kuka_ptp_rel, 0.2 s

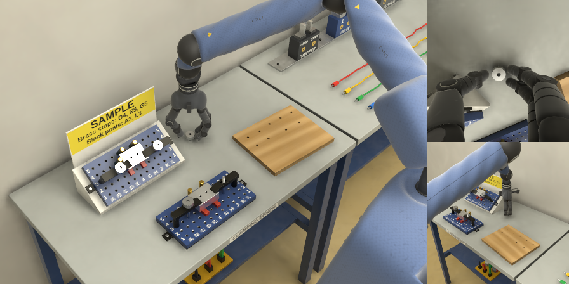R joints 116 11 -128 86 -58 27 -70, 854 -5 892, 0 1 -100, -58 -82 -1, 36, tips 0 -30 176, 15 28 178, -15 29 178. Torso joints 598. Base. Camera -259 766 2155, 57 -44 -70, -61 -79 1

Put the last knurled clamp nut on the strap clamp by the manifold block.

PTP_REL {A1 -0.71, A2 0.24, A3 0.64, A4 -0.14, A5 -0.62, A6 -0.69, A7 -0.34}
GRIP(27.1)
SET_thumb({thumb_x 0.0, thumb_y 2.0, thumb_z 0.0})
SET_index({index_x 0.0, index_y -2.7, index_z -0.1})
SET_middle({middle_x 0.0, middle_y -2.5, middle_z 0.0})
SET_torso({t1 1.0})
